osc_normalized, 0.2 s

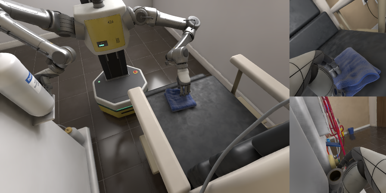R 509 -384 801, 68 -36 -64, -47 -88 0, 39, tips 12 12 134, 16 89 135, 6 47 81, -11 43 71. L 548 347 577, 9 -1 -100, -99 14 -9, 40, tips 14 -23 134, 25 -78 135, 6 -79 135, -11 -79 131. Camera 1044 -33 1299, -59 16 -79, 32 94 -5

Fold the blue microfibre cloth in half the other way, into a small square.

[0.000, 0.000, 0.000, 0.000, 0.000, 0.000, 0.24, 0.000, 0.000, 0.000, 0.000, 0.000, 0.000, 0.000, 0.000, 0.000, 0.000, 0.000, 0.000, -0.059, 0.005, 0.013, 0.000, 0.000, 0.000, 0.24, 0.000, 0.000, 0.000, 0.000, 0.000, 0.000, 0.000, 0.000, 0.000, 0.000, 0.000, 0.000]
